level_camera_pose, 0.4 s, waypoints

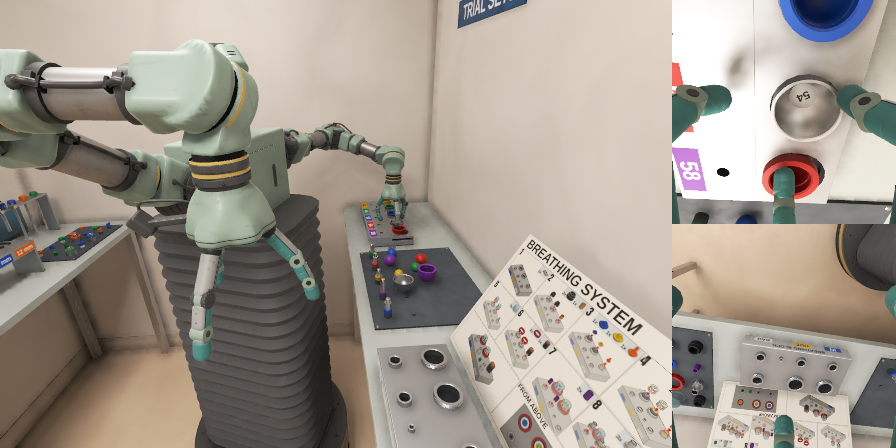R -124 246 355, 0 100 0, 31 0 95, 142, tips 0 -82 147, 71 41 147, -71 41 147. L 197 526 1269, 0 100 0, 81 0 58, 82, tips 0 49 147, 42 -25 147, -43 -25 147. Base. Camera 583, -2 39 92, 100 5 0
R469561339500600500531500595142t500500500i500500500m500500500 L549632567500600500581500558082t500500500i500500500m500500500 B500500500

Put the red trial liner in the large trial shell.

L551625556500600500568500573068t500492500i494504500m507504500
